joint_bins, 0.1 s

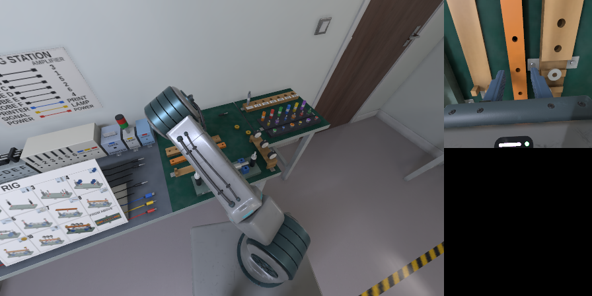R joints -41 56 -33 95 41 42 64, 579 178 42, 0 0 -100, 97 25 0, 41. Torso joints 566. Base. Head -9 52. Camera -2 139 771, 61 -9 -78, -15 -99 0

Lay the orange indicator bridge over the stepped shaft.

129 130 129 127 129 126 127 95 128 128 128 128 128 128
